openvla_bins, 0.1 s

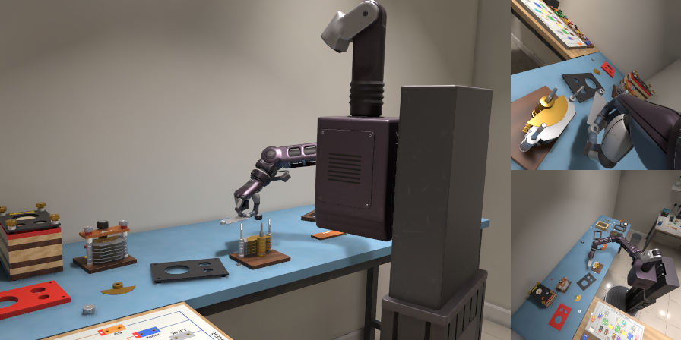R -26 144 1398, -6 99 12, -80 3 -60, 5, tips 15 26 90, 15 50 91, 5 37 53, -8 35 48, -17 33 46. Base. Camera 455, 1 -99 -15

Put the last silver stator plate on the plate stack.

142 126 122 128 136 129 0 128 128 128 128 128 128 128 128 128 128 128 128 128 128 128 128 128 128
